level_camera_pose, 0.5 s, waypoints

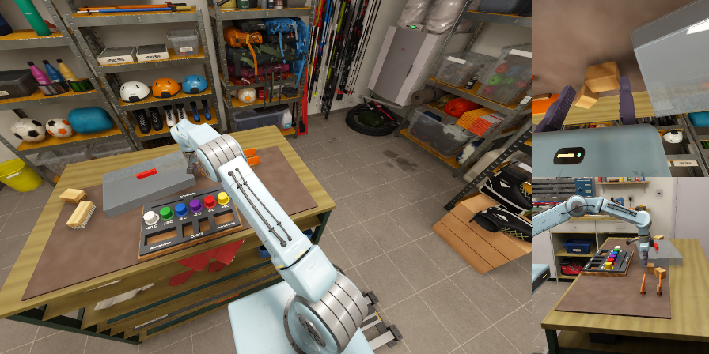R -308 595 651, -4 99 10, -94 0 -35, 69. Base. Camera 672, 0 71 70, 100 0 0
R423649413496599510406500465069 B500500500

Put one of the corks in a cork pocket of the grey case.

R422656418496599510407500464069
